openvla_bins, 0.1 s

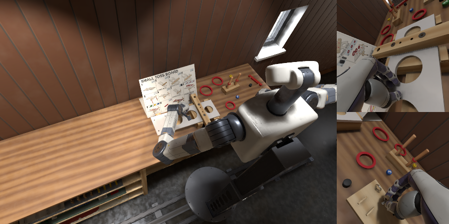R 664 -81 1586, -5 55 84, -67 -64 38, 2, tips 15 37 124, 24 54 126, 6 54 125, -10 42 56, -22 42 51. L 110 12 1532, 0 47 88, -59 71 -38, 13, tips 15 -33 125, 21 -61 126, 4 -61 125, -13 -62 122, -27 -64 109. Base. Camera 1362, 6 -54 -84

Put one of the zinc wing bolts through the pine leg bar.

122 126 124 128 122 119 0 128 130 127 128 127 128 128 127 127 128 128 128 128 128 128 128 128 128 128 128 128 42 128 128 128 128 128 128 128 128 128 128 128 128 128 128 128 128 128 128
